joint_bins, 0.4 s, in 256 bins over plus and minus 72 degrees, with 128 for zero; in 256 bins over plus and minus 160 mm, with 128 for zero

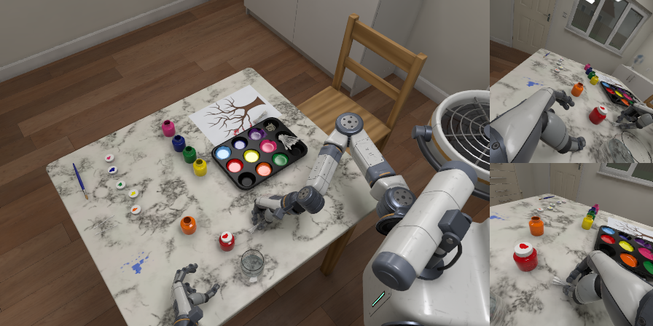R joints 94 67 -103 140 41 -81 128, 419 -182 757, 26 32 -91, 76 -65 -1, 0, tips 16 35 125, 16 55 126, 6 44 70, -10 40 61, -21 40 55. L joints 67 32 -57 60 123 -63 2, 537 32 813, -42 -76 -50, -87 49 -1, 64, tips 15 -7 124, 24 -86 125, 7 -87 125, -10 -40 66, -22 -39 59. Torso joints 357. Camera 375 373 1834, 9 -58 -81, -99 -15 0

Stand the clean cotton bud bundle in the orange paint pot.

134 129 134 129 139 124 123 0 128 123 130 127 133 130 128 128 126 128 129 127 128 129 127 128 128 128 128 128 128 128 171 128 128 128 128 128 128 128 128 128 128 128 128 128 128 128 128
